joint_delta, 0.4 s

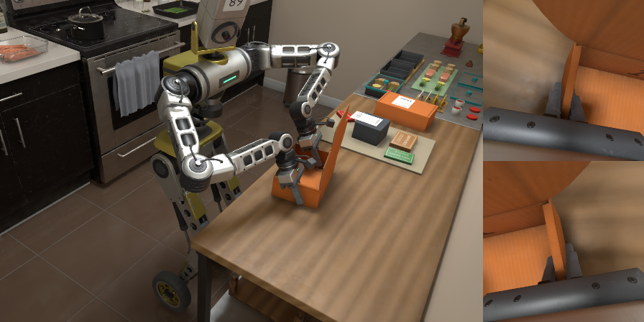R joints 63 36 -75 110 -134 83 -120, 481 -102 869, 44 7 -90, 18 -98 1, 9. L joints 100 33 -118 120 -124 73 -73, 441 125 878, 47 9 -88, 17 -98 -1, 9. Torso joints 389. Base. Camera 844 -1085 1684, -43 71 -56, 83 56 7

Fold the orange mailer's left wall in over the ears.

R494501494498483489502491 L472492486477479483502499
